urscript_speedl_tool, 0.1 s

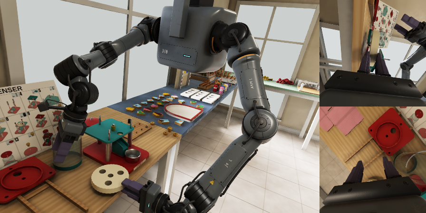R -273 396 543, -33 93 -19, -50 0 86, 57. L -53 514 556, -88 1 47, -1 -100 0, 19. Base. Camera 550, 4 35 94, 99 -12 0

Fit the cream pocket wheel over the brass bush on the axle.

speedl(in_tool([0.000, 0.000, 0.000, 0.00, 0.00, 0.00]), a=5) # right
rq_move(100) # right
speedl(in_tool([-0.001, 0.054, -0.001, 0.00, 0.00, 0.00]), a=5) # left
rq_move(231) # left
set_base([0.000, 0.000, 0.00])
